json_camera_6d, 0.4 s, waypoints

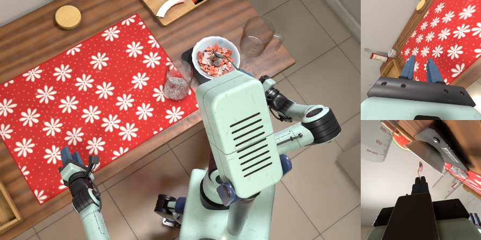R 226 -172 1716, -71 -63 30, -47 75 46, 2. L -355 109 1489, -39 -57 73, 61 43 66, 32. Camera 1658, 8 -32 -94
{"right": {"position": [0.226, -0.172, 1.716], "rotation": [0.521, -0.189, 0.832, -0.466, 0.754, 0.463], "gripper": 0.002}, "left": {"position": [-0.355, 0.109, 1.489], "rotation": [0.690, -0.701, -0.181, 0.612, 0.431, 0.663], "gripper": 0.032}}

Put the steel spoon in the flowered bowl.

{"right": {"position": [0.228, -0.170, 1.730], "rotation": [0.655, -0.600, 0.459, -0.141, 0.500, 0.854], "gripper": 0.000}, "left": {"position": [-0.355, 0.109, 1.489], "rotation": [0.690, -0.701, -0.181, 0.612, 0.431, 0.663], "gripper": 0.032}}
